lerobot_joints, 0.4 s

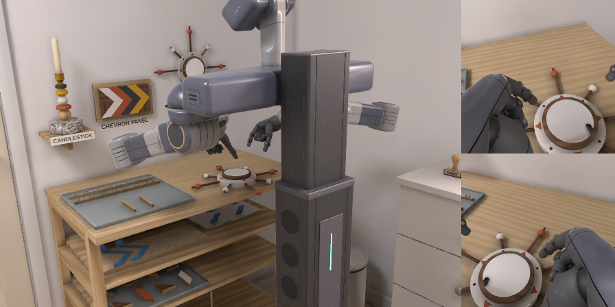R joints 91 78 -88 106 99 -51 18, 455 -291 138, 0 53 -85, 100 1 0, 55, tips 15 -1 125, 15 94 125, 6 43 74, -10 40 66, -22 39 59. L joints 8 72 -82 101 34 -74 104, 453 -147 138, 0 -53 -85, -100 -1 0, 54, tips 15 0 124, 15 -94 125, 6 -43 74, -10 -40 66, -21 -39 60. Torso joints 540. Base. Camera -823 746 580, 78 -56 -27, -59 -81 -3
{"right_j1.pos": 91.0, "right_j2.pos": 78.1, "right_j3.pos": -88.2, "right_j4.pos": 105.6, "right_j5.pos": 99.1, "right_j6.pos": -51.3, "right_j7.pos": 17.9, "right_grip.pos": 57, "right_thumb_x.pos": 14.9, "right_thumb_y.pos": -0.7, "right_thumb_z.pos": 124.6, "right_index_x.pos": 15.1, "right_index_y.pos": 94.3, "right_index_z.pos": 125.2, "right_middle_x.pos": 6.2, "right_middle_y.pos": 43.4, "right_middle_z.pos": 74.2, "right_ring_x.pos": -10.3, "right_ring_y.pos": 40.1, "right_ring_z.pos": 65.8, "right_little_x.pos": -21.8, "right_little_y.pos": 39.5, "right_little_z.pos": 59.4, "left_j1.pos": 7.9, "left_j2.pos": 72.0, "left_j3.pos": -82.3, "left_j4.pos": 101.3, "left_j5.pos": 34.1, "left_j6.pos": -73.9, "left_j7.pos": 104.5, "left_grip.pos": 57, "left_thumb_x.pos": 15.2, "left_thumb_y.pos": 0.4, "left_thumb_z.pos": 124.0, "left_index_x.pos": 14.7, "left_index_y.pos": -94.4, "left_index_z.pos": 125.3, "left_middle_x.pos": 6.0, "left_middle_y.pos": -43.5, "left_middle_z.pos": 73.9, "left_ring_x.pos": -9.8, "left_ring_y.pos": -40.2, "left_ring_z.pos": 66.3, "left_little_x.pos": -21.0, "left_little_y.pos": -38.7, "left_little_z.pos": 59.9, "t1.pos": 540.3, "forward.pos": 0.0, "left.pos": 0.0, "turn_left.pos": 0.0}

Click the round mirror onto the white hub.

{"right_j1.pos": 91.4, "right_j2.pos": 78.3, "right_j3.pos": -87.6, "right_j4.pos": 105.6, "right_j5.pos": 99.9, "right_j6.pos": -52.1, "right_j7.pos": 17.4, "right_grip.pos": 57, "right_thumb_x.pos": 14.5, "right_thumb_y.pos": -0.3, "right_thumb_z.pos": 124.5, "right_index_x.pos": 15.3, "right_index_y.pos": 94.3, "right_index_z.pos": 125.0, "right_middle_x.pos": 6.2, "right_middle_y.pos": 43.5, "right_middle_z.pos": 74.3, "right_ring_x.pos": -10.2, "right_ring_y.pos": 40.3, "right_ring_z.pos": 65.4, "right_little_x.pos": -21.3, "right_little_y.pos": 39.6, "right_little_z.pos": 58.9, "left_j1.pos": 8.0, "left_j2.pos": 72.4, "left_j3.pos": -81.8, "left_j4.pos": 101.9, "left_j5.pos": 34.8, "left_j6.pos": -74.6, "left_j7.pos": 104.3, "left_grip.pos": 57, "left_thumb_x.pos": 15.3, "left_thumb_y.pos": 0.4, "left_thumb_z.pos": 124.0, "left_index_x.pos": 14.0, "left_index_y.pos": -94.4, "left_index_z.pos": 125.2, "left_middle_x.pos": 6.0, "left_middle_y.pos": -43.6, "left_middle_z.pos": 73.5, "left_ring_x.pos": -9.8, "left_ring_y.pos": -40.3, "left_ring_z.pos": 66.3, "left_little_x.pos": -20.8, "left_little_y.pos": -38.6, "left_little_z.pos": 59.9, "t1.pos": 540.4, "forward.pos": 0.1, "left.pos": -0.2, "turn_left.pos": 0.0}
